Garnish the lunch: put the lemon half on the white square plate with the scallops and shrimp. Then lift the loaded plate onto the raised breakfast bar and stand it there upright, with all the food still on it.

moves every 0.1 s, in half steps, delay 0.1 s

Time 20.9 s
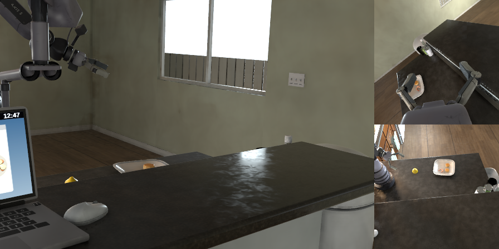C512 R443530580587541525521515403092

hold
R507508508501498504500
R516520520504496507500
R540530530507496508500
R570534538509496510500
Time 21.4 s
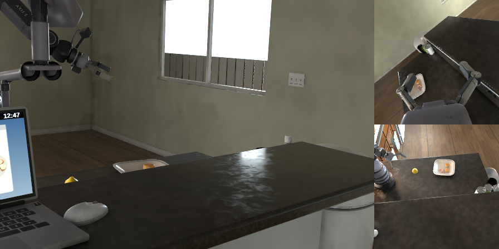C512 R446533583585544528522518404092

R562544554512494513500
R527556575513492517500
R492564590514492519500
R472566596514492519500
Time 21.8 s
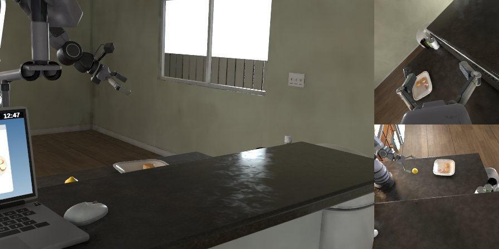C512 R456544597579550536524529407092

R460566596512492519500
R454564597510490518500
R450562597505490517500
R443562594503492518500
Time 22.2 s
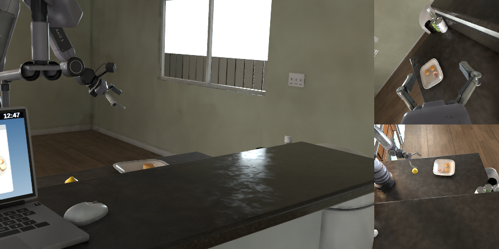C512 R447558619568557545525540412092

R435560590501492516500
R432558585500490513500
R426560579497490511500
R419564572493492512500
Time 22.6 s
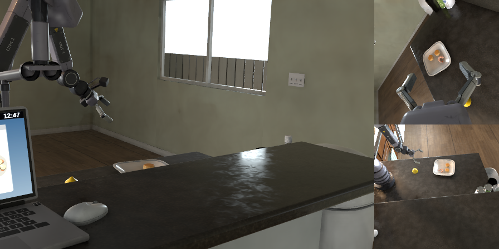C512 R431573641558565549526543413092

R416568561489494512500
R414572549486494508500
R414580534483494507500
R415588522478496504500
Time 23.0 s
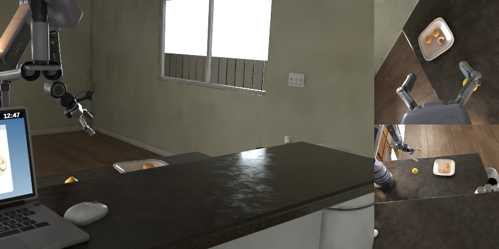C512 R414587651551573545526537411092

R424592498474498504500
R436592473471500502500
R447582449469502501500
R460568430469502501500
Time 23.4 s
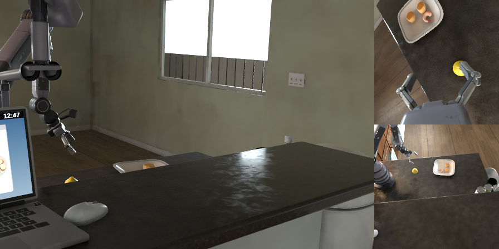C512 R397610647550583527526515405092

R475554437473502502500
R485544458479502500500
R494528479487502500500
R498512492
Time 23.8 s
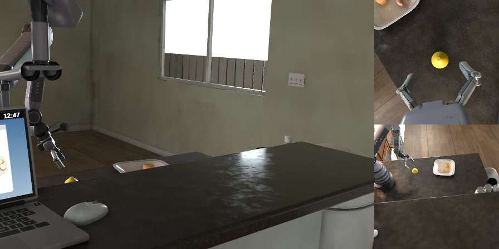C512 R393619637550586513525500403092

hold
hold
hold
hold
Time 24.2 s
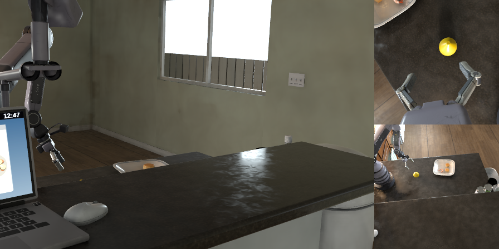C512 R393620637550586512524500403092

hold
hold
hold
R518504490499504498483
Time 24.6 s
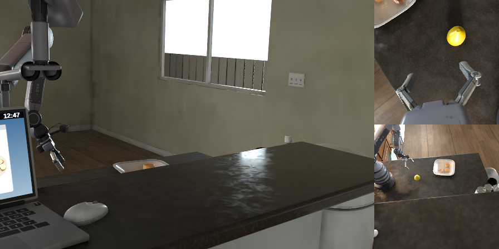C512 R393619637550586512524500403092

R538508480501512498500
R558512472501520498500
R573516465501526496500
R573530457500528494500
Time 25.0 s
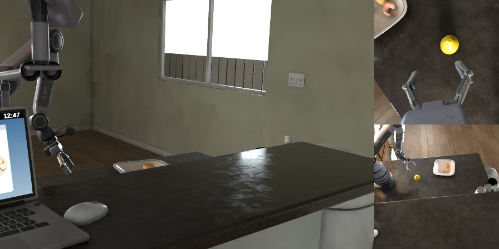C512 R405622631553585506511500401075

R562544456501524496500
R548548471499516498500
R534544490
R525536499
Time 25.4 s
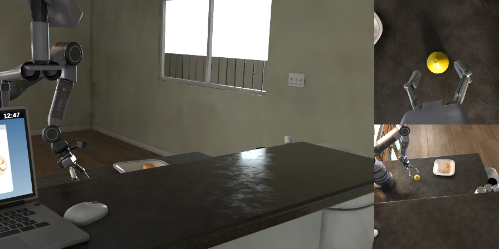C512 R416632624555584499498500400075

R516526499
R508514500
hold
hold
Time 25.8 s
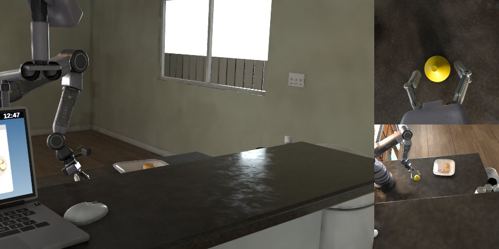C512 R418636624555584499498500400075

hold
R500500500500500500460
R500500500500500500460
R500500500500500500460
R500500500500500500460
R500500500500500500460
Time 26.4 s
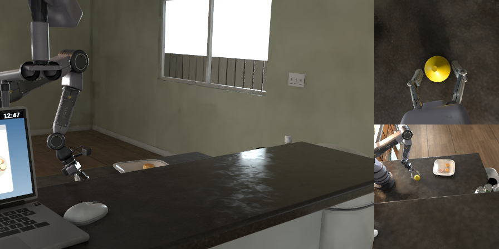C512 R418636624555584499498500400057

R500500500500500500490
R500500500500500500490
R500500500500500500490
R500488500502500499490
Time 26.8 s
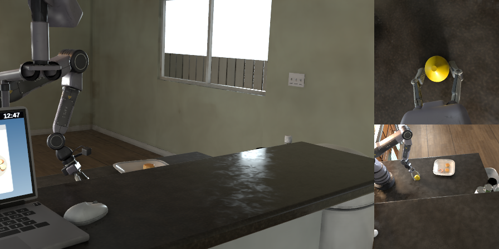C512 R418636624555584499498500400053

R501466502502500499490
R505442511509496503500
R515424529522488510500
R527434555529480514500
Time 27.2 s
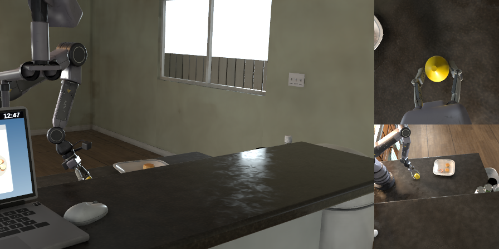C512 R419628625554584503500503400052

R539462582534470515500
R548484596529462514500
R548494598524454511500
R547498594516448506500
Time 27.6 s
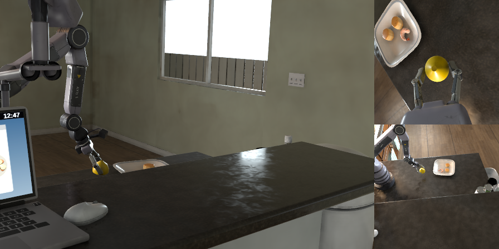C512 R428619645539585536523529407052

R546500591508446498500
R543500587503444491500
R542502583500444485500
R541502582494448479500
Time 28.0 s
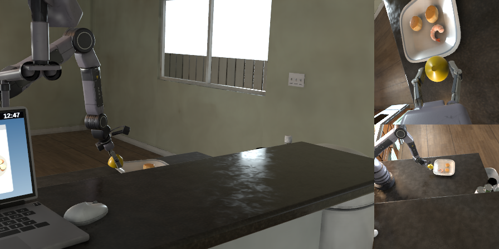C512 R438618664522582553559532426052

R542500583492450473500
R539504582493454471500
R538510578493458471500
R532518564493468475500
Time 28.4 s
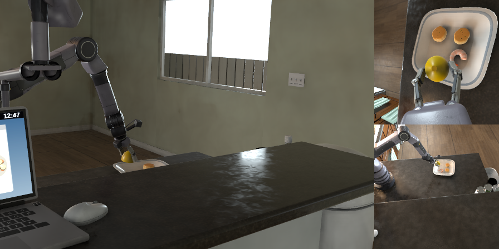C512 R448619682519581555587513452052

R521526542492478481500
R511524522495488489500
hold
R501502502
